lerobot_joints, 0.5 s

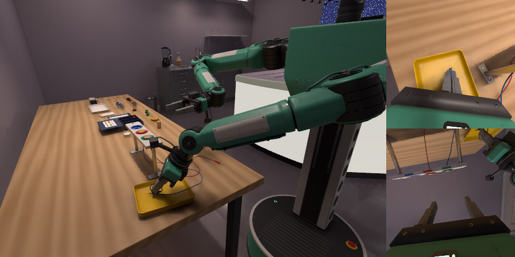R joints 66 73 -93 132 -25 -68 -76, 586 -347 221, 99 -11 -9, 11 99 -1, 70. L joints 80 -12 -112 43 -95 34 22, 759 -211 30, 44 -41 -80, -68 -74 1, 1. Torso joints 641. Camera 981 258 432, -58 -72 -37, -77 63 -3
{"right_j1.pos": 65.6, "right_j2.pos": 73.3, "right_j3.pos": -93.5, "right_j4.pos": 131.7, "right_j5.pos": -24.8, "right_j6.pos": -67.6, "right_j7.pos": -76.3, "right_grip.pos": 63, "left_j1.pos": 80.3, "left_j2.pos": -11.7, "left_j3.pos": -112.0, "left_j4.pos": 43.3, "left_j5.pos": -95.2, "left_j6.pos": 33.8, "left_j7.pos": 21.7, "left_grip.pos": 1, "t1.pos": 640.9}

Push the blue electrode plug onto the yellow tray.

{"right_j1.pos": 65.6, "right_j2.pos": 73.2, "right_j3.pos": -93.5, "right_j4.pos": 131.6, "right_j5.pos": -24.8, "right_j6.pos": -67.5, "right_j7.pos": -76.3, "right_grip.pos": 63, "left_j1.pos": 79.2, "left_j2.pos": -13.0, "left_j3.pos": -111.5, "left_j4.pos": 40.3, "left_j5.pos": -94.3, "left_j6.pos": 33.7, "left_j7.pos": 19.4, "left_grip.pos": 0, "t1.pos": 640.8}
